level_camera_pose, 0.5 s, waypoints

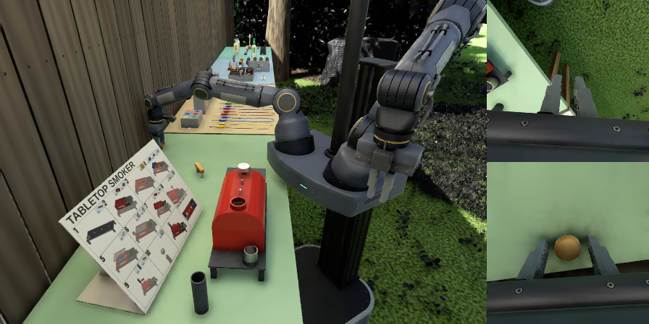R -417 651 1366, 0 100 0, -14 0 -99, 51. L 284 377 540, 0 100 0, 77 0 -64, 16. Base. Camera 675, 0 48 88, 100 1 0
R396663591500600500486500401051 L571594385500600500577500436016 B500500500

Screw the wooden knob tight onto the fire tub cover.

R396663592501600500486500401021 B500499500
